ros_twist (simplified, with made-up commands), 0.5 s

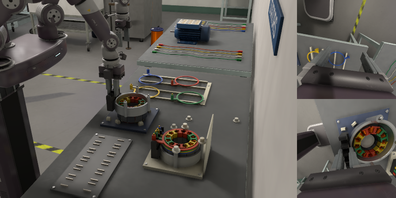R 415 40 106, 0 -1 -100, 100 0 0, 19. L 297 475 189, 0 0 -100, 0 100 0, 94. Base. Camera 911 -1053 687, -26 85 -46, 96 29 -1

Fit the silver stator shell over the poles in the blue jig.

right_twist: {linear: {x: 0.000, y: 0.000, z: -0.033}, angular: {x: 0.00, y: 0.00, z: 0.00}}
right_gripper: {position: 0.000}
left_twist: {linear: {x: 0.000, y: 0.000, z: 0.000}, angular: {x: 0.00, y: 0.00, z: 0.00}}
left_gripper: {position: 0.094}
cmd_vel: {linear: {x: 0.000, y: 0.000}, angular: {z: 0.000}}
